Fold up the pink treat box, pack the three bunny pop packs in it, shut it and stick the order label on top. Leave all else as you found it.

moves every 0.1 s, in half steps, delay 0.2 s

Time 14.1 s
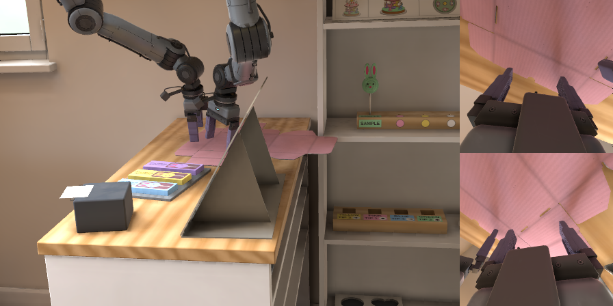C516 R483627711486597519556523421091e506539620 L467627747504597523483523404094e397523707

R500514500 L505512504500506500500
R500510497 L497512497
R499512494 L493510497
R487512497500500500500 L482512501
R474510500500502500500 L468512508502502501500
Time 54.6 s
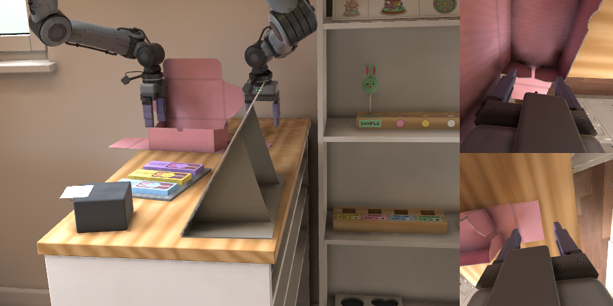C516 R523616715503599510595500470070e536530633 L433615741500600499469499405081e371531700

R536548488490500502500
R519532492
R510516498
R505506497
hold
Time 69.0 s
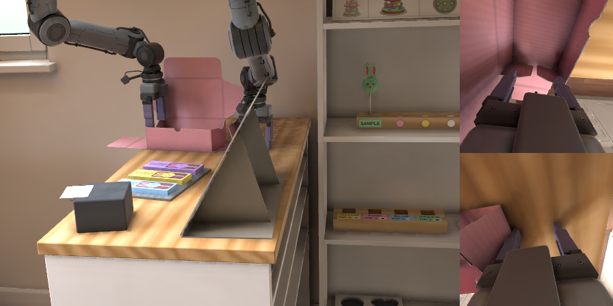C516 R512632718500600500595500469069e509539637 L433615742500600501470501405079e370531700

R495488496
R495482496
R494480498
R491478498
R488478498500500503500
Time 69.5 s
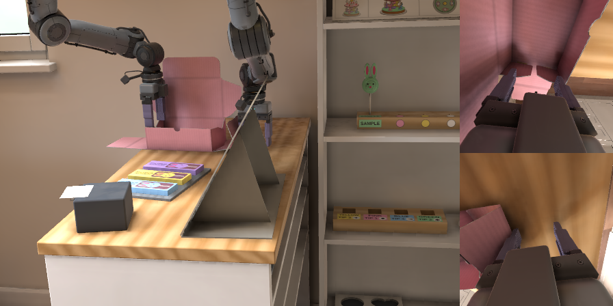C516 R512628718500600500595500469069e508540636 L433615742499600500470500405080e370531700

R486478501502500507500
R484480500504500511500
R487488500
hold
R493500499500498503500
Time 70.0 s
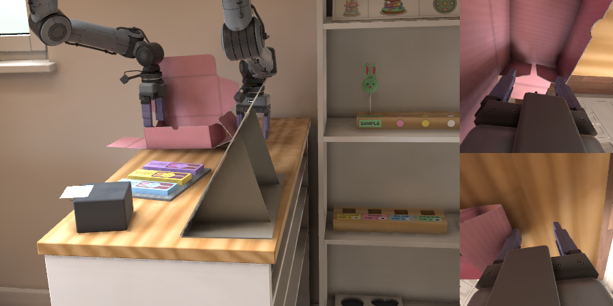C516 R510624719496600502595504468068e504540634 L432615742498600499470499405082e370531700

hold
hold
L504524488500500497509
L503522487
L503522484
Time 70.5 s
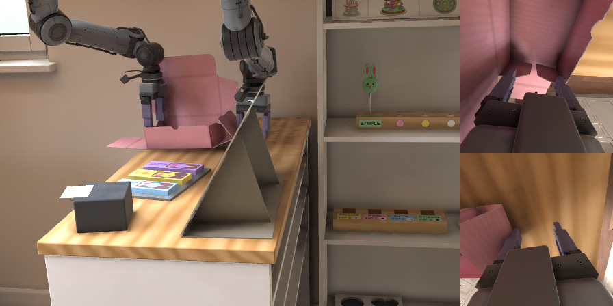C516 R510624719496600502595505469068e504540634 L432615742498600499469499405082e371531700

L501522483497498497500
R496496499500500503500 L494524485
R494492498502500504500
R491492498501500506500
R493496497501502506500
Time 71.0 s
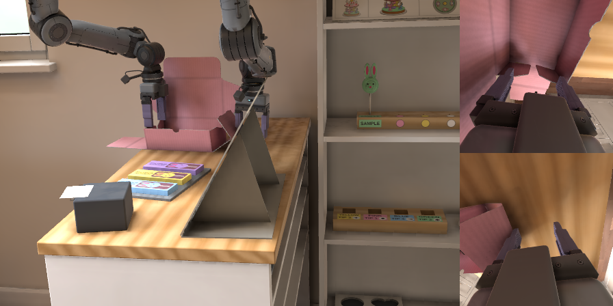C516 R508622719493600503595507469069e502540634 L433615741499600498470498405090e371531700

R495498496
hold
hold
R487492500502498507500 L493524492500500500487
R475484503503496513500 L495524493
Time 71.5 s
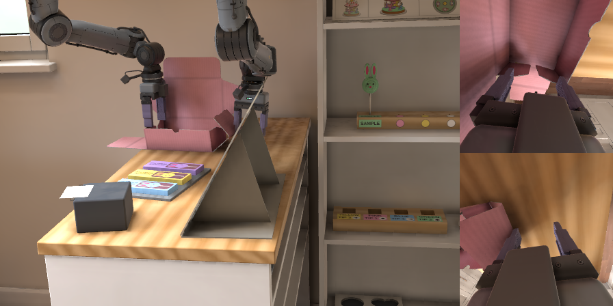C516 R507622719491600503594510468069e500541634 L433615741500600498470498405090e371531700

R467484506501498511500 L494526495500500500500
R465488508501500508500 L495526496503500500500
R467492509 L493526492500500500500
R471494507 L493522489
R479496504
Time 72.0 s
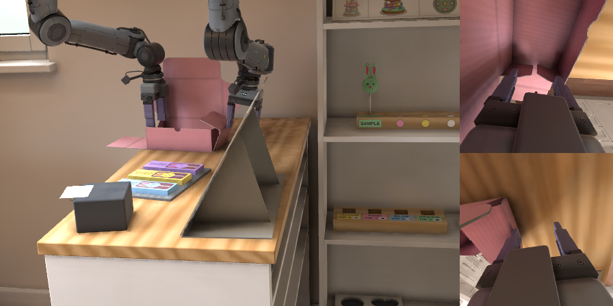C516 R499618722483598505594518470069e493541636 L434615742500600500470500405076e370531700

R490498500
hold
R500500497
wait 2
R492484501507500503500
R481470505514500509500
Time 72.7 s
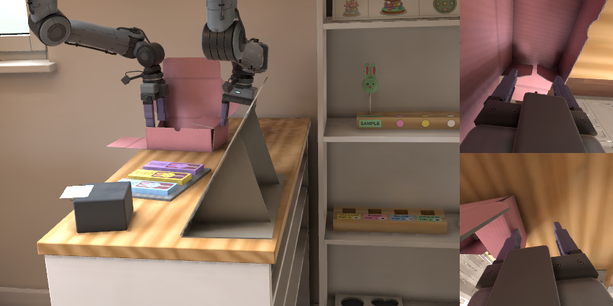C516 R497617723483598505594517470070e492541636 L434615742500600500470500405076e370531700

R465478508516500513500
R453494513516500513500
R450510514513500506500
R457520514512500494500
R467528512511502483500
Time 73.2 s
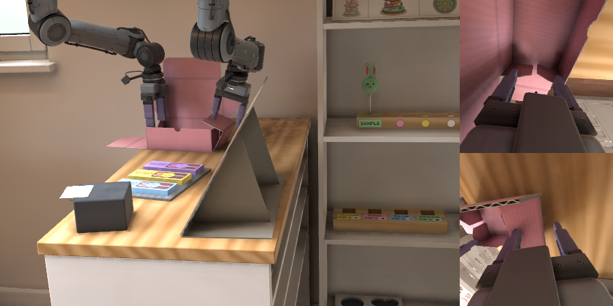C516 R487613726475595518592529473070e487541632 L434615742500600500470500405076e370531700

R477530510513504474500
R485530509514506470500
R491538511515508469500
R499546514514510470500 L493522489
R496502499499500502500 L496500499500500500500
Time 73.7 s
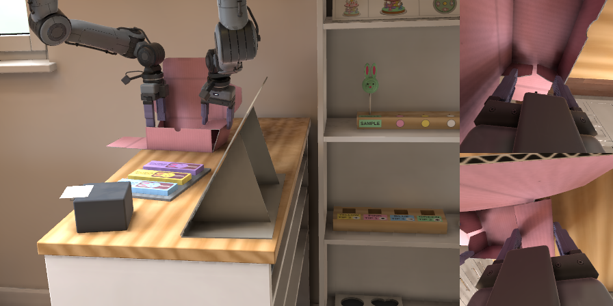C516 R482615729495595531596513474069e503540627 L434615742500600500470500405075e370531700

R493502492495498506500
hold
hold
hold
R504502498
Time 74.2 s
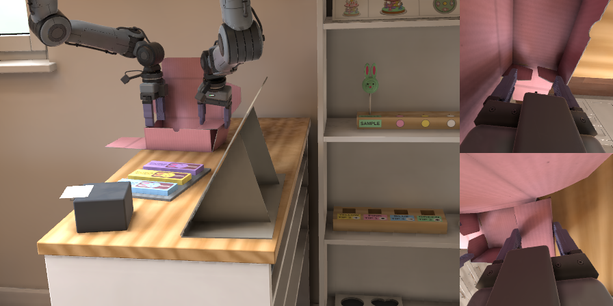C516 R481615730495594532595514474070e503541627 L433615743500600500470500405077e370531700

hold
hold
hold
L498502499500498500500
L496500499
L492500501500498500500
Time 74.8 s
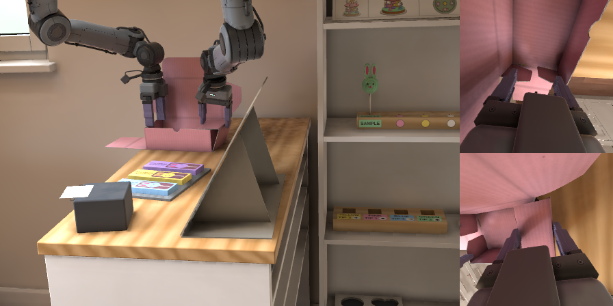C516 R481615730496594533596513474070e503540627 L433615743500600500471500404077e370531700

L487500503
L490504502
R501502498500500500500 L496510499
R500500500502494510500 L497516495
R497496500503490518500 L493522489
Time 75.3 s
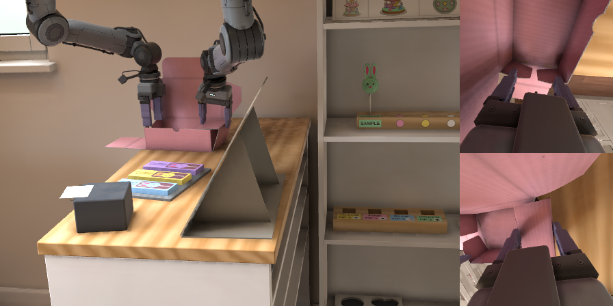C516 R481615730496594533595514474070e503540627 L431615743500600500471500404077e369531700

R493496499503492515500 L493524487
R487498500
R487500500500500503500
R486500501
R492500501
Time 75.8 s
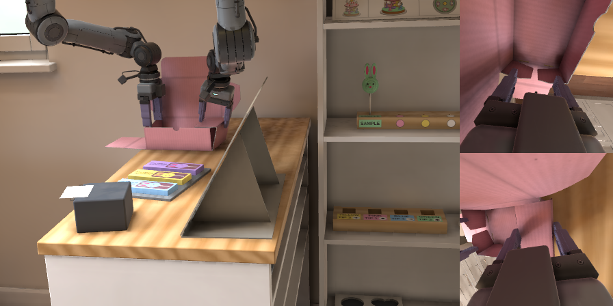C516 R479614731484593535595524479070e498541626 L431615744500600501471501404076e368531700

hold
hold
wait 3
R502500494
hold
R501502493
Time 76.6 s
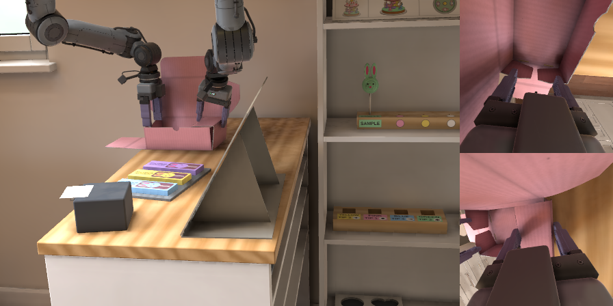C516 R478614732484592535595524479070e498541626 L431615744500600501471501404076e368531700

hold
hold
R500502497500500500486
R501506498499502492500
R500508500500504484500 L497522485
R498510499499504482500 L499522486
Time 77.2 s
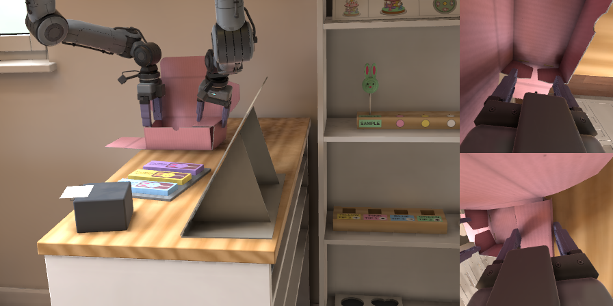C516 R478614732485593535595523479070e499541626 L431615744500600501471501404076e368531700

R500512500498504483500 L500522484
R503512500500504487500
R502510501500504490500
R501512498500504490500
R501512498501502493500
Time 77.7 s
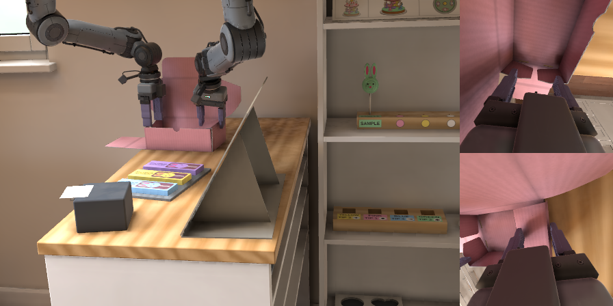C516 R479617733500594535596509475056e505540631 L431615743500600501471501404076e369531700

R501512498501502493500
R503512500501502493500
R504512501502502494500
R504512498
R504514498503500497500
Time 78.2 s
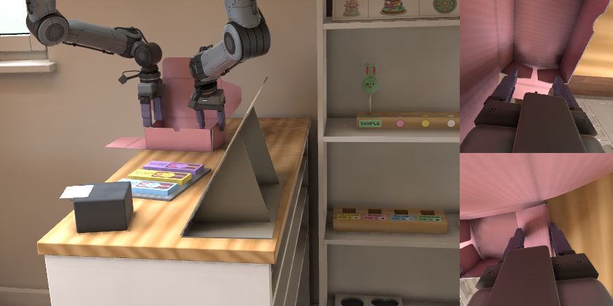C516 R479620734509593536596502472056e507540634 L431615743500600501471501404076e369531700

R504512498
R506510499501502498500
R503506497501502498500
R501504496
hold
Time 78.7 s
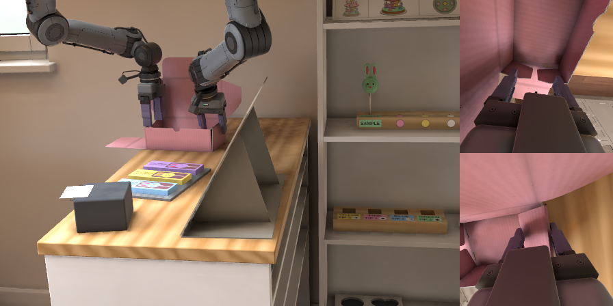C516 R480622735511592537596500471056e507540636 L431615743500600501471501404076e369531700

hold
R513502503510500498460
R524502512518500494460
R528502513521500494460
R524502514521500494500
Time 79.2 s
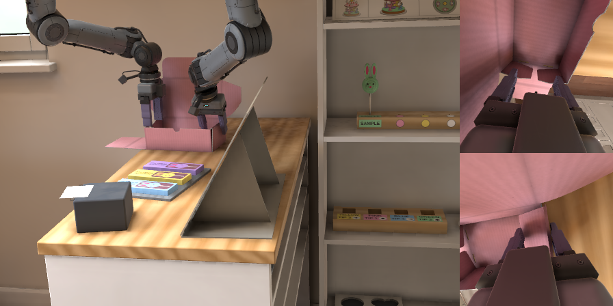C516 R482622736512590542596500471056e509539635 L431615743500600501471501404076e369531700

R518506507512500494500
R506506499504500498467
R500508497
R502510494
R502510494
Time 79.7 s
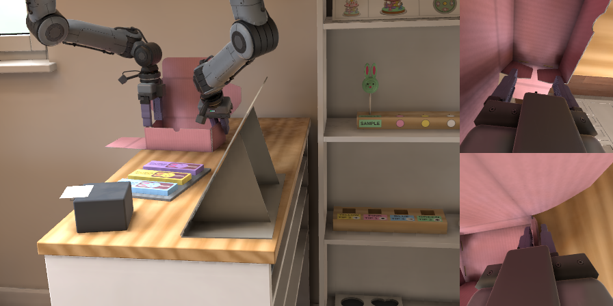C516 R486623739516584552596500471016e511539636 L431615743500600501471501404076e369531700

R505512494
R503516493
R503520493
R503530493
R503538493
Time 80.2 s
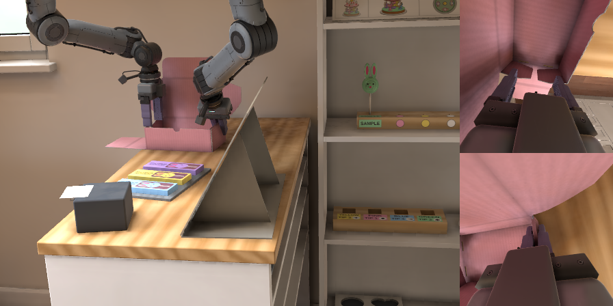C516 R486624739515583553596501471013e510539636 L431615743500600501471501404076e369531700

R502538491
R502536491
R499532492
R499528492
R499528492
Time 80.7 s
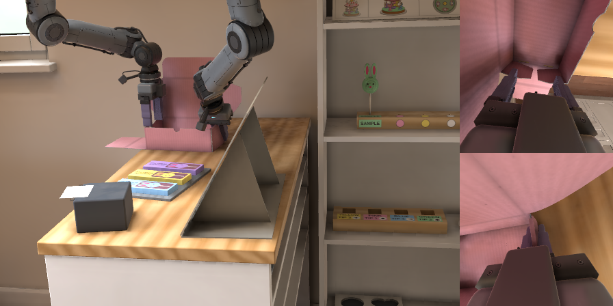C516 R486629739516584552596500471011e508539638 L431615743499600501471501404076e368531700

R499526492
R501520493
R501512493
hold
hold
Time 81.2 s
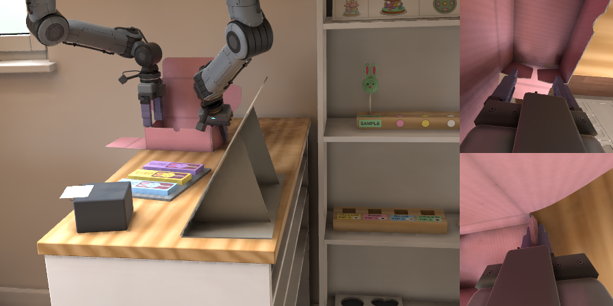C516 R486629739516585551596500471011e508539638 L431615743500600501471501404076e369531700

L496502492500500500494
L494482495500496500500
L469468490501478498500
L442464486500456497500
L423480487498444499500
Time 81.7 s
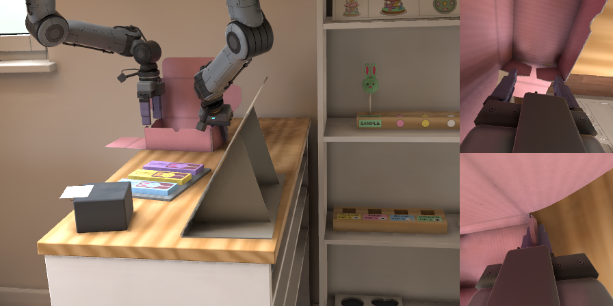C516 R486629739515585551596500471011e508540638 L429611742500600501478501402070e367532697

L424492498499440502500
L426504509499438502500
L429514517500438500500
L430518523500440500500
L430520523500440500500
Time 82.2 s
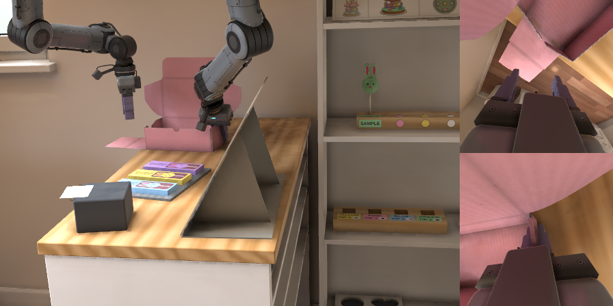C516 R486629739515585551596500471011e508539638 L408610743500600500534500406070e357535687

L434526524500438500500
L439536528500438500500
L444550534500440500500
L447560537500442500500
L457556534502448501500
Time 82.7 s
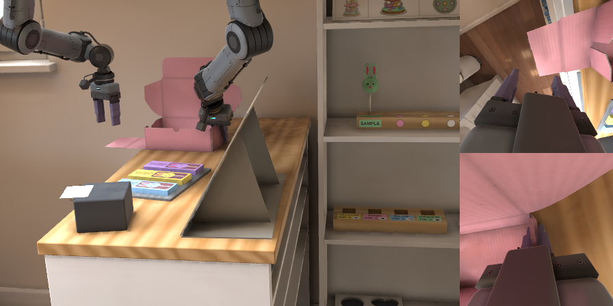C516 R486629739515585551596500471011e508539638 L389620753500600499584500446070e353534685

L467548528502458501500
L481530518503474500500
L489514507501488498500
hold
L500502500
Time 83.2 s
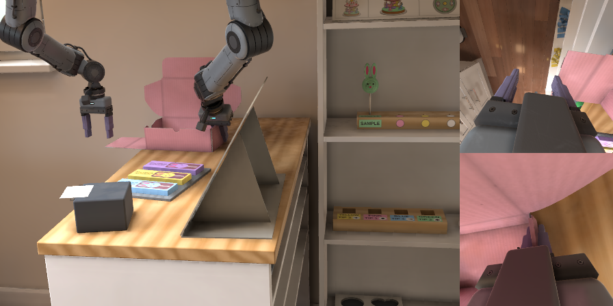C516 R486629739515585551596500471011e508539638 L383629758500600500596500471070e354534688

hold
hold
L502514501500502503500
L505528504500504503500
L507524501
L505516497
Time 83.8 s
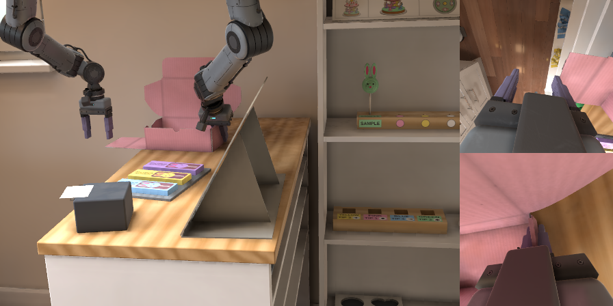C516 R486629739515585551596500471011e508539638 L383632759499600500595501470070e355533690

L509508495
L513502493
L509500495
L509500495
L509490495
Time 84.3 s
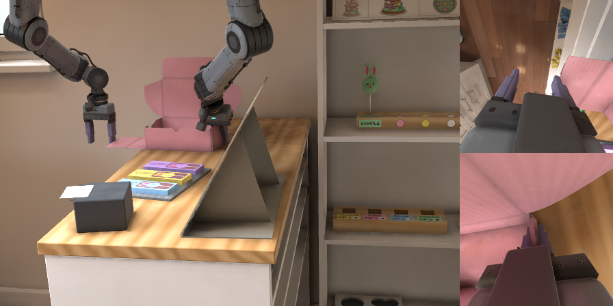C516 R486629739515585551596500471011e508539638 L385634759499600500595501470069e356533691

L511480493498502496500
L513478493498502490500
L518480491496500486500
L519482489494500482500
L522484489492502478500
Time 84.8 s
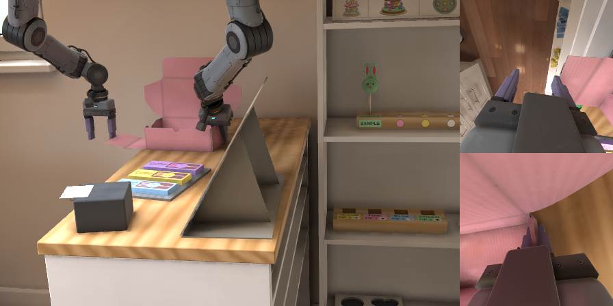C516 R486629739515585551596500471011e508539638 L386629758503600499595496470069e356534689

L523484488492502475500
L526484487492502475500
L527486486492500475500
L531490487492500478500
L544494484496500486500
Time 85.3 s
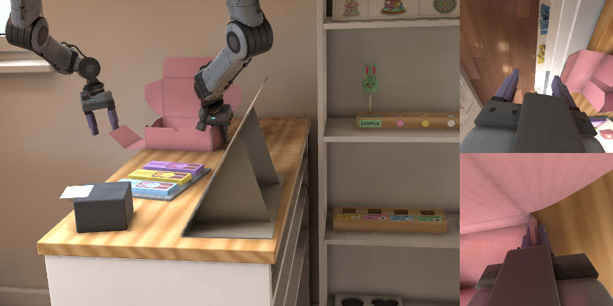C516 R486629739515585551596500471011e508539638 L391624757522597493593477470069e358534690

L549500483498500499500
L535520485503502513500
L515536494507502523500
L501534496510500529500
L494522498510500529500
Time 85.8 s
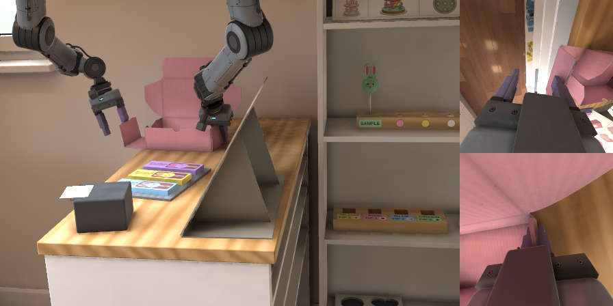C516 R486629739515585551596500471011e508539638 L401627754521597493593477470070e362535689

L493512499506500521500
L497506500502500510500
L498502499
L498500499502500501500
hold
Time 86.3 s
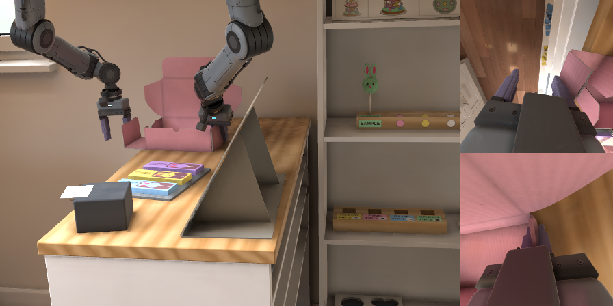C516 R486629739515585551596500471011e508539638 L400630754506600498595493469070e362536687

L500502497
hold
L500510497501498506500
L500520497503498513500
L504520495502498510500
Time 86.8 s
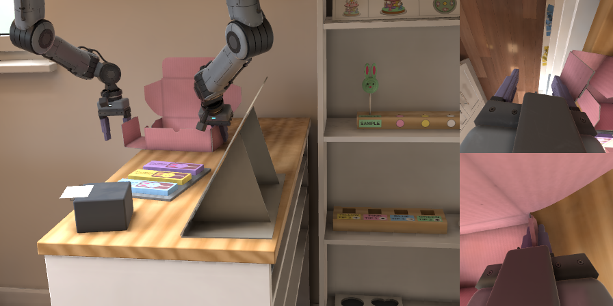C516 R486629739515585551596500471011e508539638 L400630754505600498595494469070e361536687

L504514495
L509510495
L515504494
L512500494
hold
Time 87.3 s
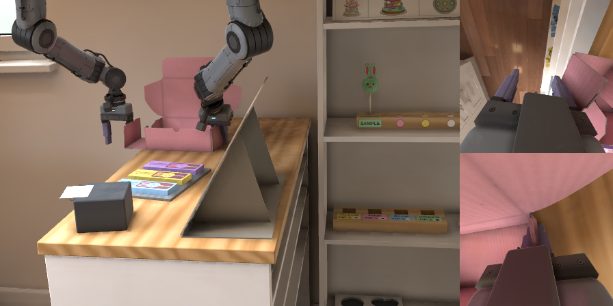C516 R486629739515585551596500471011e508539638 L401634753500600500596500471069e363536688

L507488495
L508476493
L511470493
L513470493
L518472491498500493500
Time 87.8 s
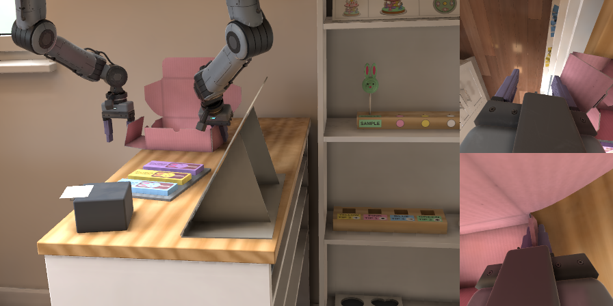C516 R486629739515585551596500471011e508539638 L402630753500600500596500471069e362536686

L519474489497500487500
L522476489496502486500
L522480489496502486500
L515488491498500490500
L507496495498500496500
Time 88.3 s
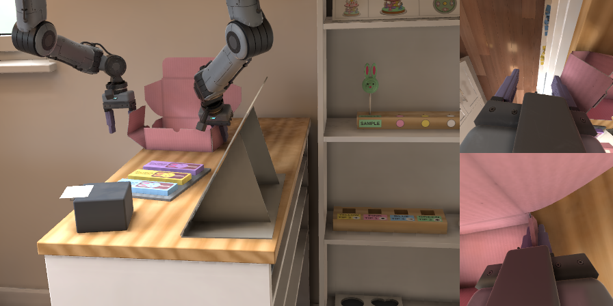C516 R486629739515585551596500471011e508539638 L407622751509600497595491470069e365538682

L503500497498500499500
hold
L500500497
hold
L500500497
L509494495497500495500
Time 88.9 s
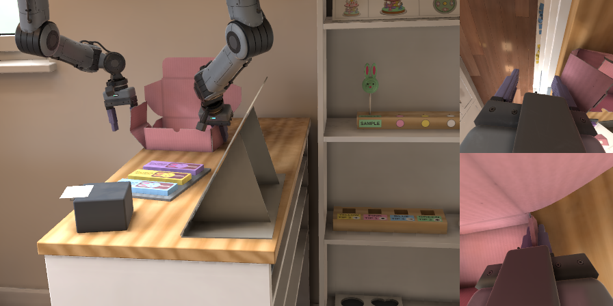C516 R486629739515585551596500471011e508539638 L408621751511599497595488471070e366538682

L520484491496502489500
L533480488498502490500
L537480486
L538476487501500496500
L534472489505500491500
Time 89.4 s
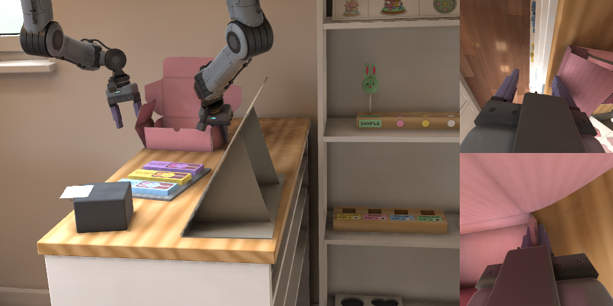C516 R486629739515585551596500471011e508539638 L415617749517598495594482470070e371539680

L538478487505500484500
L547488484504500480500
L551500485507500482500
L547510487509500489500
L540510489515500494500
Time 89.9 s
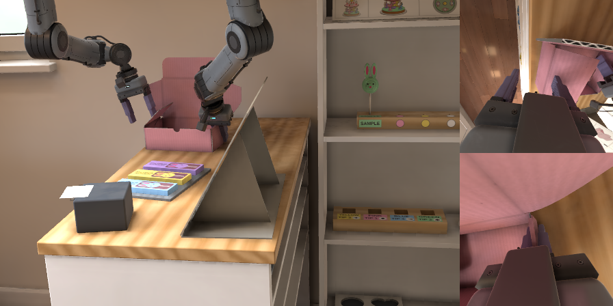C516 R486629739515585551596500471011e508539638 L428613745531595500590471469070e374540674

L536504493519500495500
L532502492521500496500
L526500493521500499500
L517500495516500500500
L508500496
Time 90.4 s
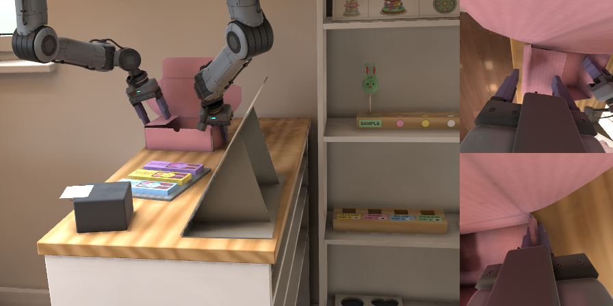C516 R486629739515585551596500471011e508539638 L436614744534593515590473464070e366540668

hold
hold
hold
L497508503507494511486
L498514506515490520500
L499518507515490523500
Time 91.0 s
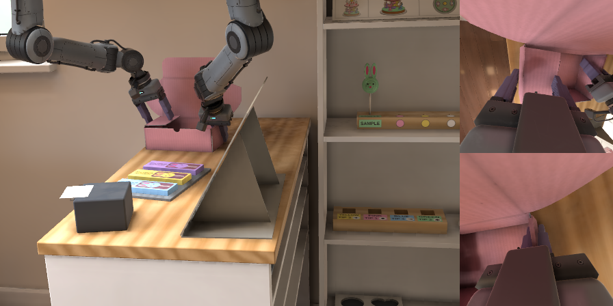C516 R486629739515585551596500471011e508539638 L437614744533593519590475464070e364540668

L499522507514492521500
L499522507513494516500
L497522507511494512500
L494522508509496508500
L497520507507498503500
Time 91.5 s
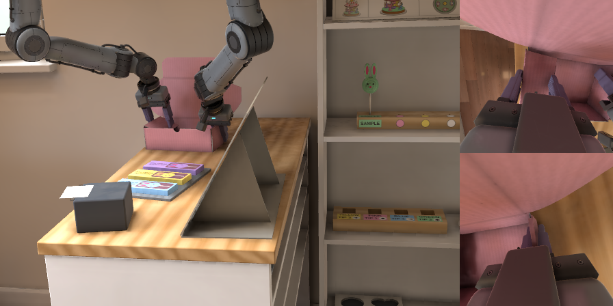C516 R486629739515585551596500471011e508539638 L437619746514593533595497469056e362539676

L496512502
L497504500501500498500
hold
hold
L496500512508500499460
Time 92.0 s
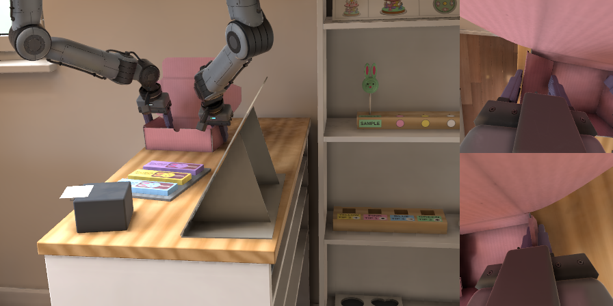C516 R486629739515585551596500471011e508539638 L437622747512592538596499471056e362538677

L490500525518500497460
L486502530522500495460
L487502528519500495500
L492504517513500497467
L494506508
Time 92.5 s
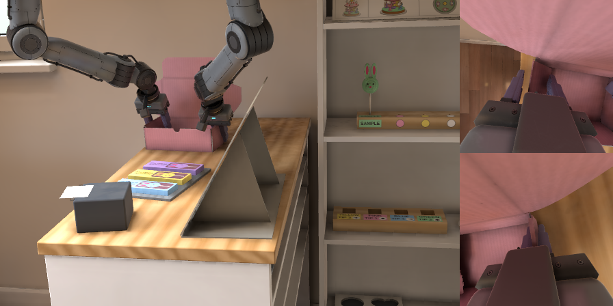C516 R486629739515585551596500471011e508539638 L435623753515586549596500471035e359537679

L495510503
L496510502
L496510499
L497510497
L497514497
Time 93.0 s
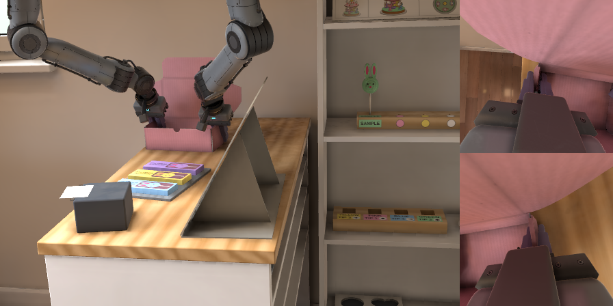C516 R486629739515585551596500471011e508539638 L435624755516584552596500471011e360537679

L497518497
L498524496
L498530496
L498532496
L497528495
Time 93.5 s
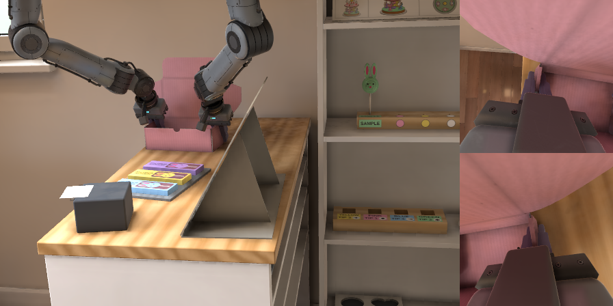C516 R486629739515585551596500471011e508539638 L435627755516584552596500471011e362538680

L498526493
L498530493
hold
R501510493 L497522495
R501506493 L498510496
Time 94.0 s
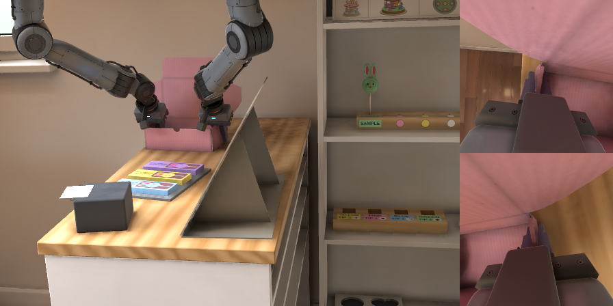C516 R486629739515585551596500471011e508539638 L435629755515584551596500471011e363538680

R499500492 L498500496
L498498496
R501500496
hold
hold
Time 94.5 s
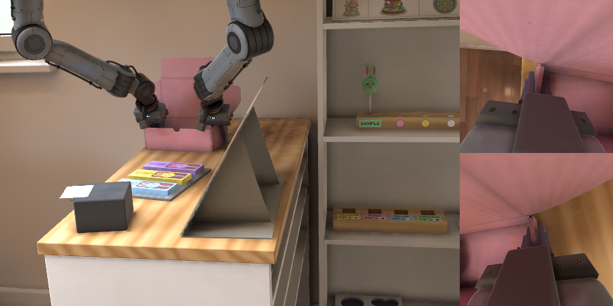C516 R486629738516584551596500471011e508540637 L434629754515585551596501471011e363538680

B495499500
B483499500
R501504493500500500500 B468498500
B457497500
B454496500
